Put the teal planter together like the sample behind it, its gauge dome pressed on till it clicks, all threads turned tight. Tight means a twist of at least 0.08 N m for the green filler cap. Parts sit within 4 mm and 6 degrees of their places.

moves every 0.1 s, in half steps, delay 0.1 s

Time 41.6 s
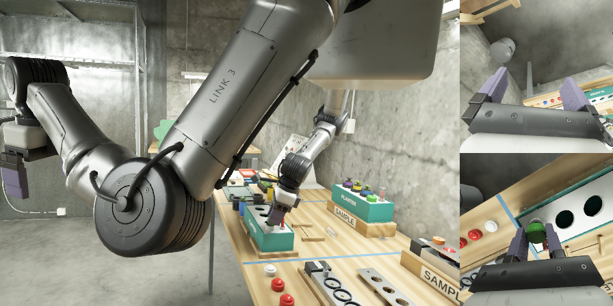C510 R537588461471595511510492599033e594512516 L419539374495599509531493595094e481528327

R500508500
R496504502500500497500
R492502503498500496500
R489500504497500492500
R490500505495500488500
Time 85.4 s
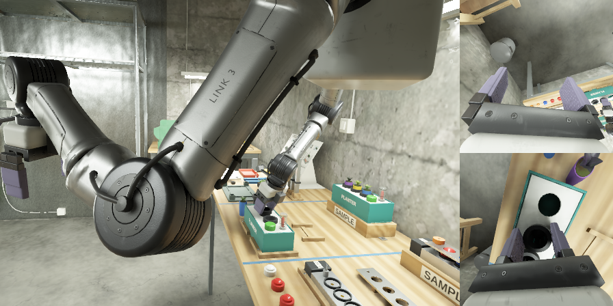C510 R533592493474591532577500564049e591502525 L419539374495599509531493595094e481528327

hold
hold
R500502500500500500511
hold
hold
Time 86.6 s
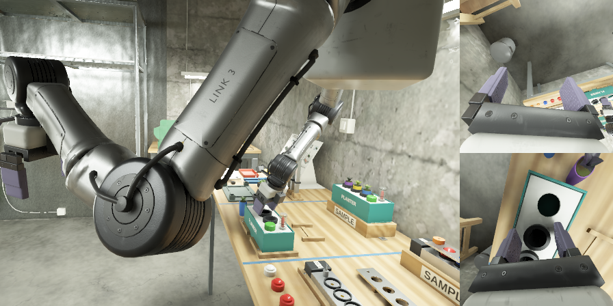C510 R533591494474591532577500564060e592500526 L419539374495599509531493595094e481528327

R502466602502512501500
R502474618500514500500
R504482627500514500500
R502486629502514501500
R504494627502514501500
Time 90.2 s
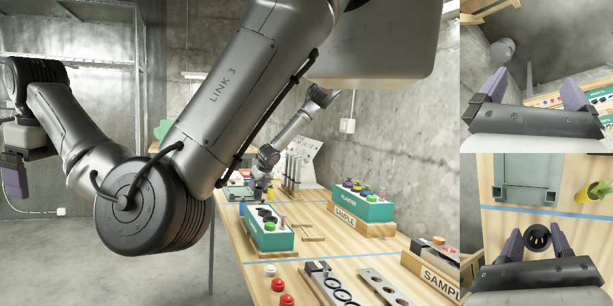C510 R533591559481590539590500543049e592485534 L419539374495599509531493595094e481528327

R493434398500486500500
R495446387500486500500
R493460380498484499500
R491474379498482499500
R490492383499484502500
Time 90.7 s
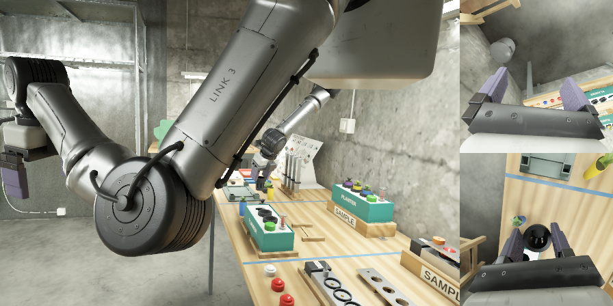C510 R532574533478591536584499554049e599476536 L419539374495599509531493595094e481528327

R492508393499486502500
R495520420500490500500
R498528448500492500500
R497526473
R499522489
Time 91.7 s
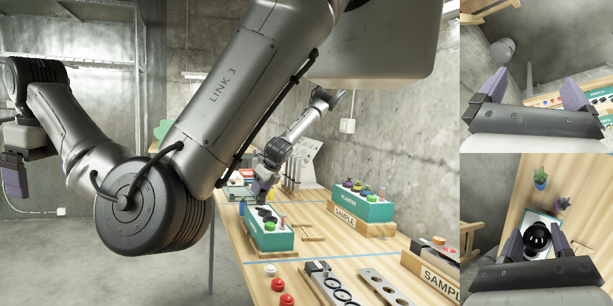C510 R530579507473591533577500564049e595488532 L419539374495599509531493595094e481528327

hold
R499510502
R499522502
R500530500
R500532500
R500534500
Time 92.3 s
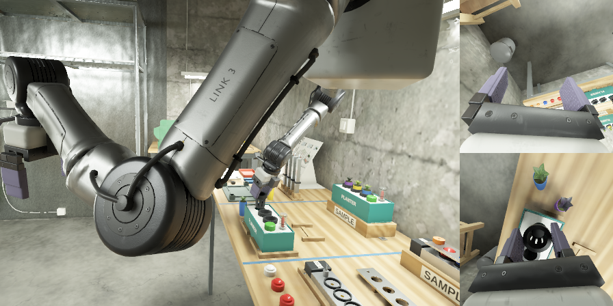C510 R530583508473591533577500564049e594490531 L419539374495599509531493595094e481528327

R501534498
R501532498
R500528500
R500522500
R500514500
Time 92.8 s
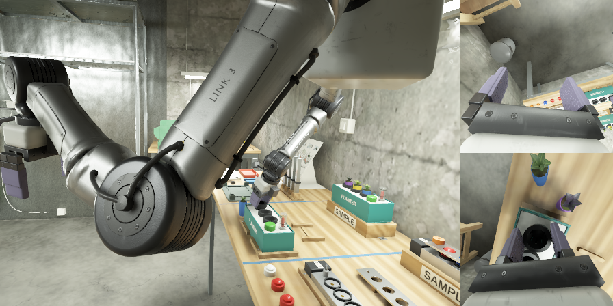C510 R530592508473591533577500564049e592496528 L419539374495599509531493595094e481528327

R500506500
R500502500
hold
hold
R500500500500500500511
hold
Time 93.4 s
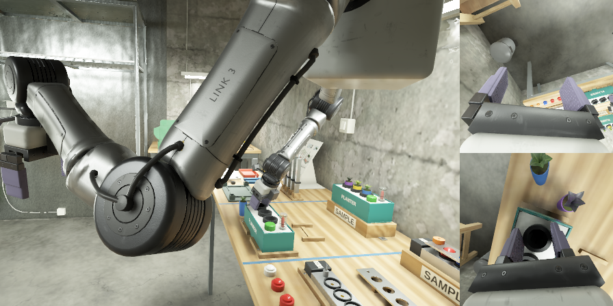C510 R530594508473591533577500564049e592497528 L419539374495599509531493595094e481528327

hold
hold
hold
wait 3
R499484502
R496466507500500500492
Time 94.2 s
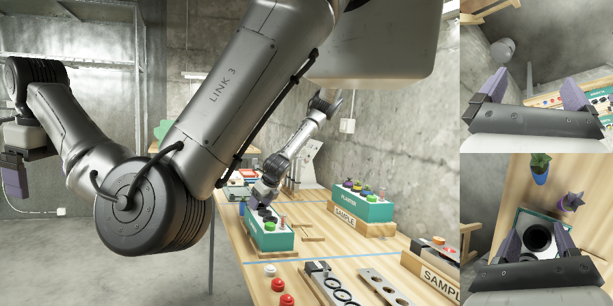C510 R530594508473591533577500564060e592497528 L419539374495599509531493595094e481528327

R484456534
R467460559498500499500
R455472580497500497500
R451486587497498497500e474474517
R459500575
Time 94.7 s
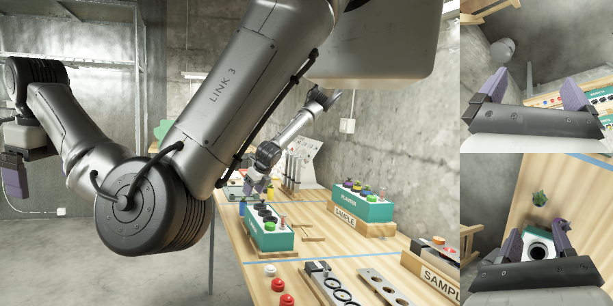C510 R523585521474591531577500564052e591489532 L419539374495599509531493595094e481528327

R470508556498500499500
R484514531
R490514518
R495512509
R497508503
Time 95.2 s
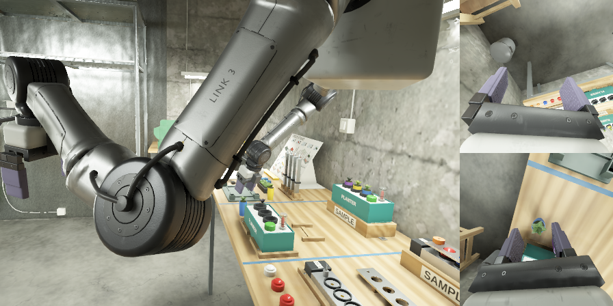C510 R517587532475592530577500564052e586488533 L419539374495599509531493595094e481528327

R500504500
hold
hold
hold
R500512503
R499526504
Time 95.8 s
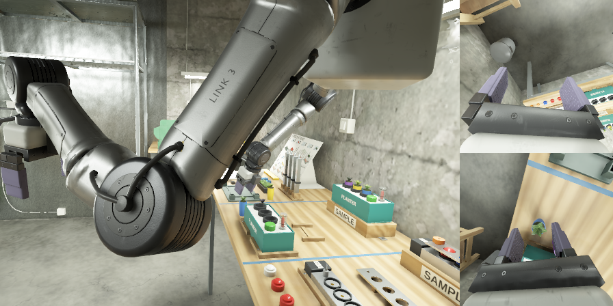C510 R516588532474592530576500564052e585489533 L419539374495599509531493595094e481528327

R497534503
R497536503
R497534503
R497530503
R497522503
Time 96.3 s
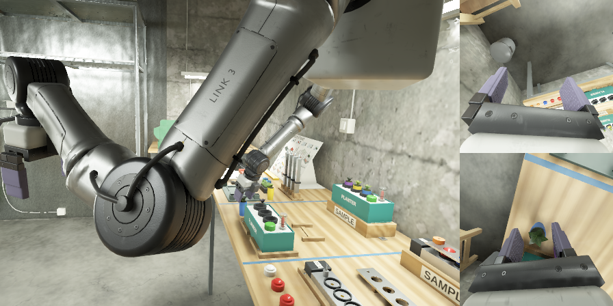C510 R516597533475592530576500564052e582494530 L419539374495599509531493595094e481528327

R499514502500500500477
hold
R500504500
hold
hold
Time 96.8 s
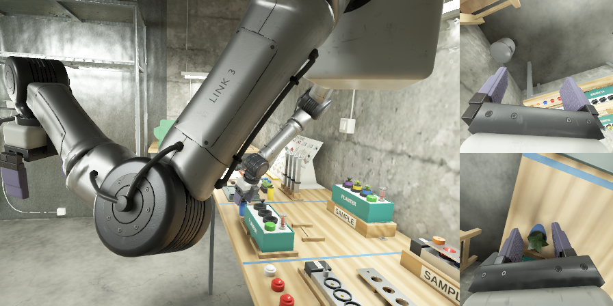C510 R515600533475592530577500564048e581497529 L419539374495599509531493595094e481528327

hold
hold
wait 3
R500482500
R501462498
R505436491
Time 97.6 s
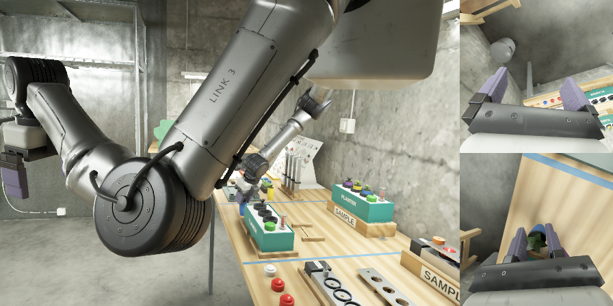C510 R515599533475592530577500564032e581496530 L419539374495599509531493595094e481528327

R508418475498498499500
R516410451498492499500
R526414424500488500500
R535430401500488500500
R539450388498486499500
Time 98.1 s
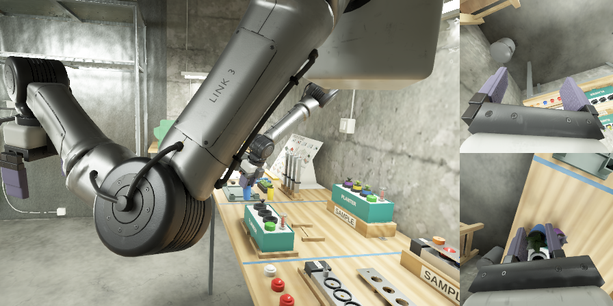C510 R519578524473592529573500568032e590484535 L419539374495599509531493595094e481528327

R539468381498484499500
R542482378500484500500
R542498381500484500500
R539508391500486500500
R529514414500488500500
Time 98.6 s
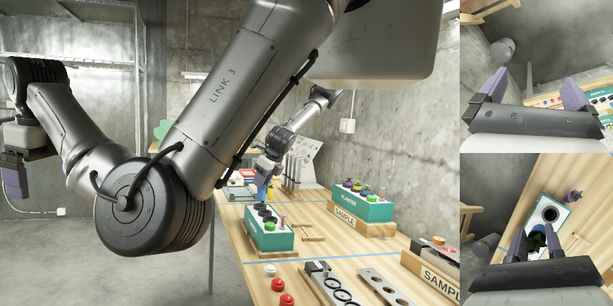C510 R530570493470592525563499577032e593487533 L419539374495599509531493595094e481528327

R521518439500492500500
R513520464500496500500
R507518480500496500500
R502512491
R500508497
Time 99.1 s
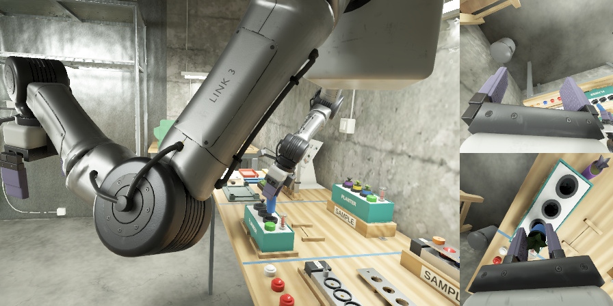C510 R535574478468592523558499582032e592497528 L419539374495599509531493595094e481528327

hold
R500502500
hold
hold
R500512500493500505500
R500522500489498506500
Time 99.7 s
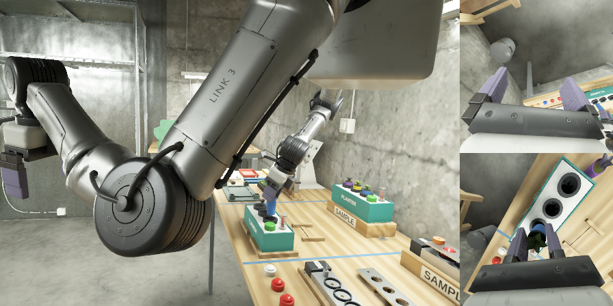C510 R536576478468592523557499582032e592497527 L419539374495599509531493595094e481528327

R503530500490498505500
R503534500
R501536498e490514494
R500536500
R499534502
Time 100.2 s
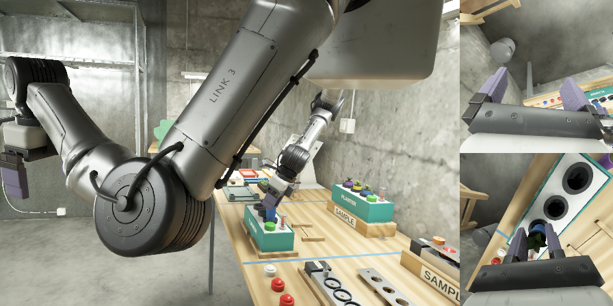C510 R536584477465592517557506582032e593499527 L419539374495599509531493595094e481528327

R500530500
R500524500
R500516500
R500508500
R500502500
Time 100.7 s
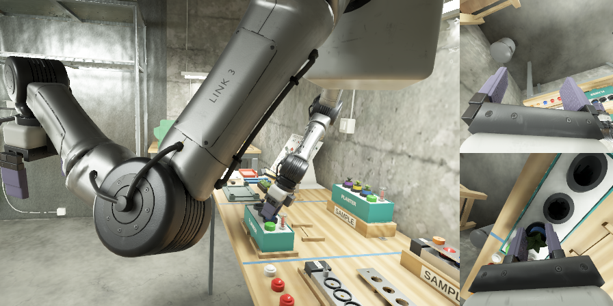C510 R536591478465592517557506582032e591502525 L419539374495599509531493595094e481528327

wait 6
R500500500500500500512
hold
hold
hold
hold
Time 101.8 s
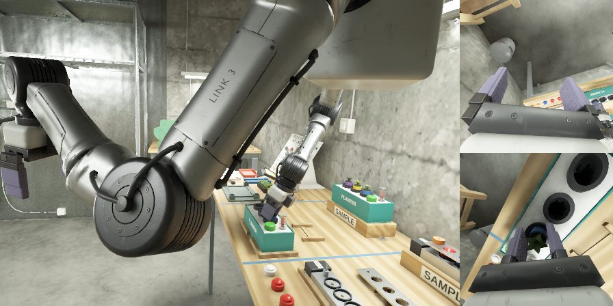C510 R536591477465592517557506582041e591502524 L419539374495599509531493595094e481528327

hold
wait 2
R500484500
R502464504500500500508
R503446524500502500500
R506440548500506500500
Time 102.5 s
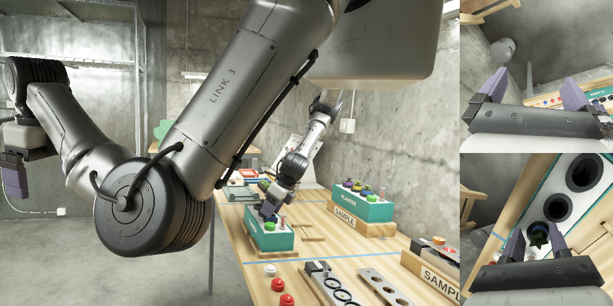C510 R536588478465592517557506582044e592500526 L419539374495599509531493595094e481528327

R513450583501512498500
R518468611501516498500
R521480626503518497500
R521488629503518497500
R521496629501518498500
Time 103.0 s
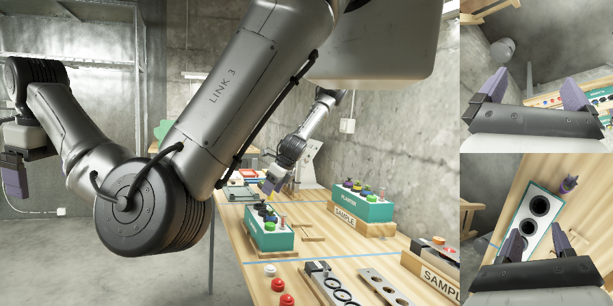C510 R539576501468592522566505575052e600481534 L419539374495599509531493595094e481528327

R521500629503518500500
R521504629503520500500
R521506626503520500500
R521508629504518498500
R521512629504518498500
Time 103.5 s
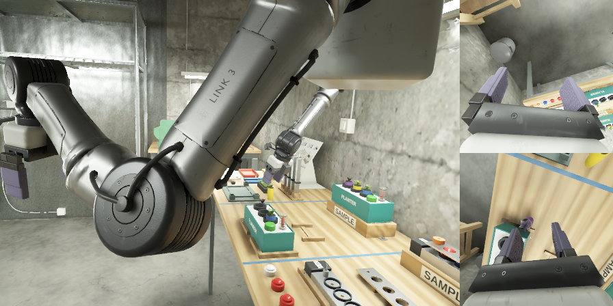C510 R545577535474592529578503563052e605469536 L419539374495599509531493595094e481528327

R521516626503518500500
R521518626504518501500
R520522620506518500500
R518524608506516500500
R515524584503512500500
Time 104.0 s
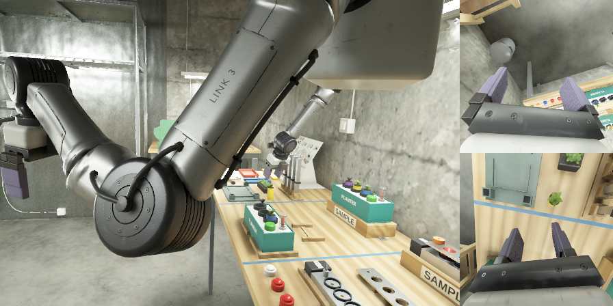C510 R550581569479591536587501549052e602471536 L419539374495599509531493595094e481528327

R512524560503508500500
R506522536
R501518520500502500500
R502512510500502500500
R502508504
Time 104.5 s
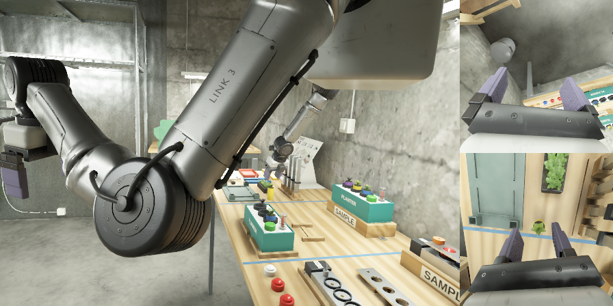C510 R552587584481590539590500543052e596478536 L419539374495599509531493595094e481528327

R500506500
hold
hold
hold
R499512502
R499524504
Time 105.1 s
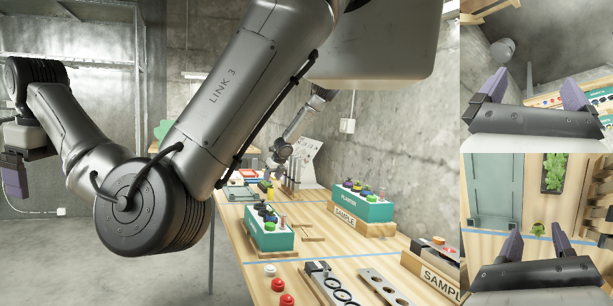C510 R552588585482590539590500543052e595479536 L419539374495599509531493595094e481528327

R497534503500502500500e473526495
R496536505
R496534505
R499530504
R499522504
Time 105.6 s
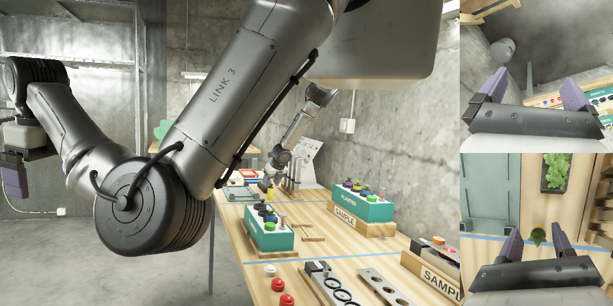C510 R552596586482590539591500542052e589486534 L419539374495599509531493595094e481528327

R497514503500500500477
hold
R500504500
hold
hold
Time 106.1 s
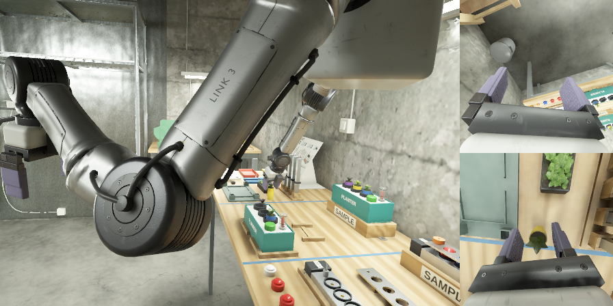C510 R551600587482590539591500542049e585489533 L419539374495599509531493595094e481528327

hold
hold
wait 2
R500484500
R501466496
R500448484500498500500
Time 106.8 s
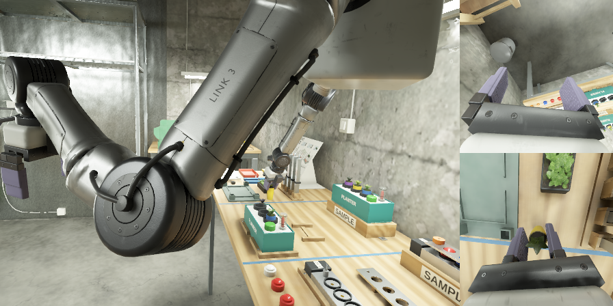C510 R551600586482590539591500542033e586488533 L419539374495599509531493595094e481528327

R494438464500496500500
R485432437500494500500
R481436412500492500500
R477448395500492500500
R478458388497492500500
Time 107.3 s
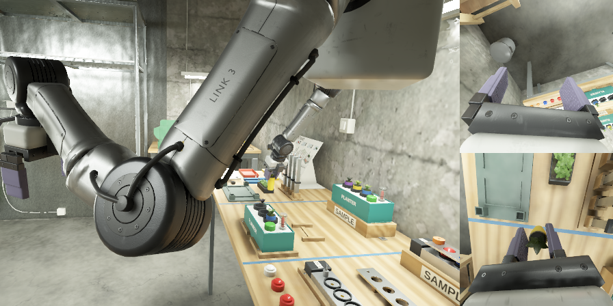C510 R549583574481590539589499545033e599473536 L419539374495599509531493595094e481528327

R476468384497490500500
R476474384498490499500
R476480381500490500500
R476484381499490502500
R476488381499490502500
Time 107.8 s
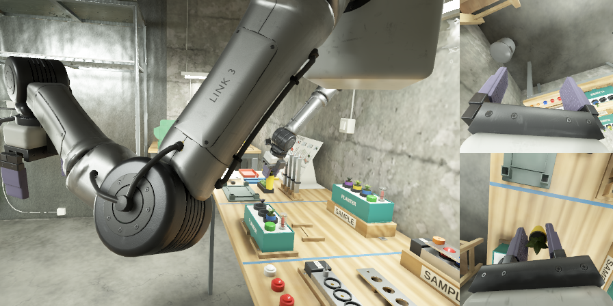C510 R543574544478590537585499553033e604468536 L419539374495599509531493595094e481528327

R476490381498490499500
R476494381498490499500
R474498383500490500500e470554492
R478504391500492500500e465560488
R479508405500492500500e466560484
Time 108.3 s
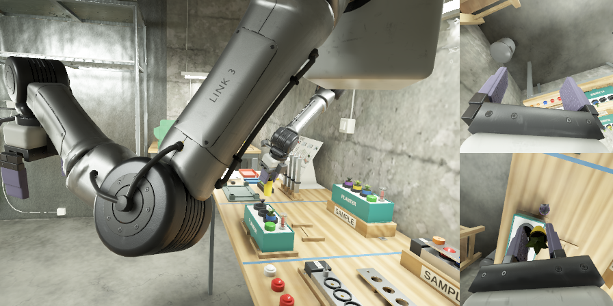C510 R537571512474590534580500560033e600478535 L419539374495599509531493595094e481528327

R485510426500494500500e473552485
R489512448500496500500
R495512469
R497510482
R499510492
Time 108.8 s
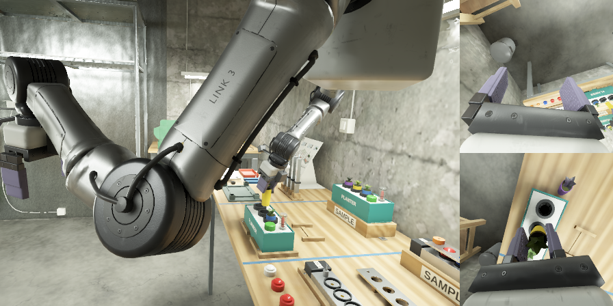C510 R533574494473590533577500564033e593491531 L419539374495599509531493595094e481529327

R500508497
hold
hold
hold
R498512499501500498500
R497522497503500497500
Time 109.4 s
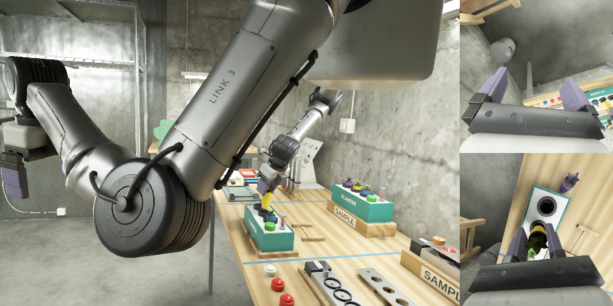C510 R533575493473590533577500564033e592492530 L419539374495599509531493595094e481529327

R497532497
R498534499
R500536500
R500536500
R500534500
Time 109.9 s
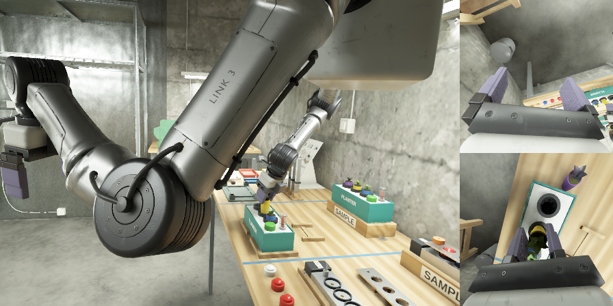C510 R533583493474590534577498564033e590497528 L419539374495599509531493595094e481529327

R500530500
R502522501
R500516500
R500508500
hold
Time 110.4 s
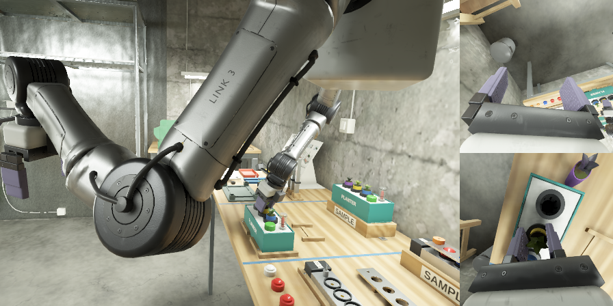C510 R533590493474590534577498564033e589501526 L419539374495599509531493595094e481529327

hold
R500500500500500500511
hold
hold
hold
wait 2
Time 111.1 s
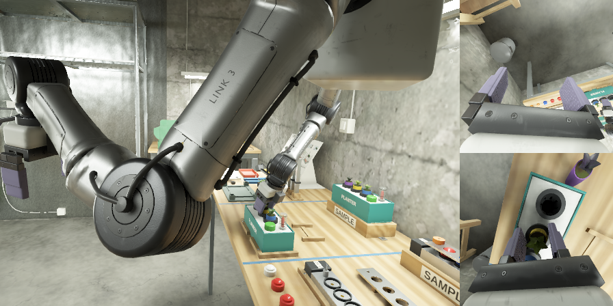C510 R533591493474590534577498564044e589501526 L419539374495599509531493595094e481529327

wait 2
R500482500
R502464504498502499508
R503450524498510499500
R505446546498520499500
R509456582496536499500
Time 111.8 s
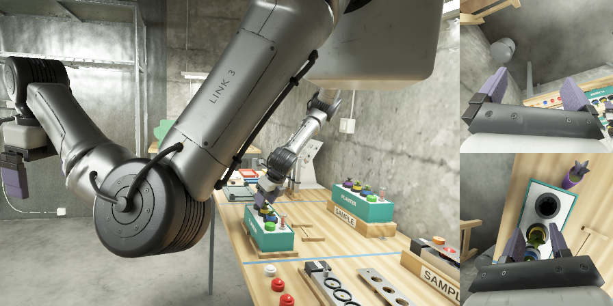C510 R533586493475591534578498563044e591497528 L419539374495599509531493595094e481529327

R511476607494548500500
R511498615497550500500
R512516603499546502500
R508532573499534502500
R506538545500520500500
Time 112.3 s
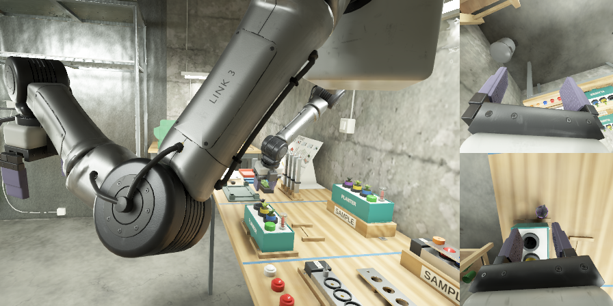C510 R535580520490592538596500527052e595486533 L419539374495599509531493595094e481529327

R501532520500508500500
R502522507500504500500
R500514503
R500510500
hold
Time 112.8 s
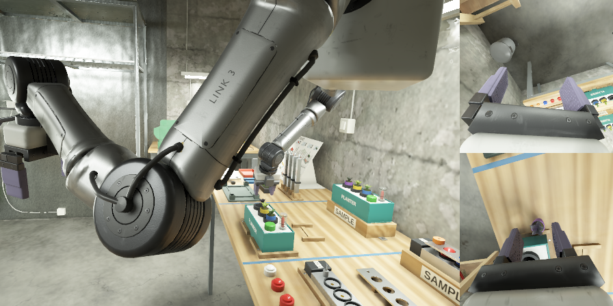C510 R536587526494592539599500517052e594489532 L419539374495599509531493595094e481529327

hold
R500500500
hold
R500502500
R499512502
R499526504
R499534504
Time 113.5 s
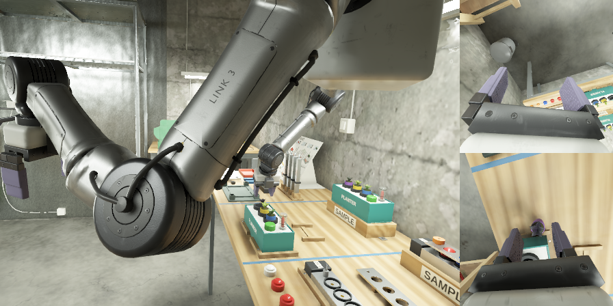C510 R536589527494592539599500517052e593490531 L419539374495599509531493595094e481529327

R499536504502498501500e485518493
R498534506
R498530506
R502522504
R502514501500500500477
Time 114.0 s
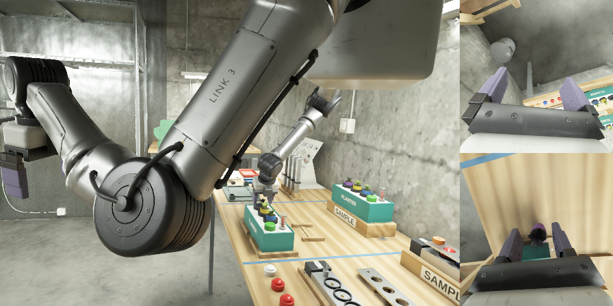C510 R535598528493592539598500518052e590495529 L419539374495599509531493595094e481528327

R499508502
R499504502
hold
hold
hold
